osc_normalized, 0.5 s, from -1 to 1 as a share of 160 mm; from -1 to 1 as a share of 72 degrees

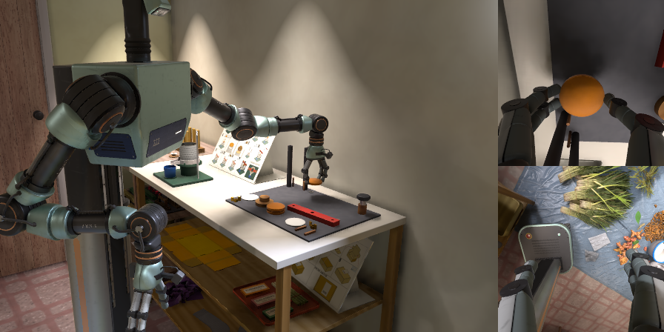R 185 -261 825, 0 -6 -100, 1 -100 6, 126, tips 0 -75 146, 12 74 147, -12 74 147. L 456 671 905, 0 0 -100, -63 -78 0, 62, tips 0 42 145, 12 -37 146, -12 -37 146. Base. Camera 609 -1024 1426, -24 93 -27, 97 25 1

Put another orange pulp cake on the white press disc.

[0.000, 0.000, 0.000, 0.000, 0.000, 0.000, -1.00, 0.000, 0.000, 0.000, 0.000, 0.000, 0.000, 0.000, 0.000, 0.000, -0.109, 0.164, 0.722, 0.000, -0.001, 0.049, 0.26, 0.000, 0.000, 0.000, 0.000, 0.000, 0.000, 0.000, 0.000, 0.000, 0.000, 0.000, 0.000]
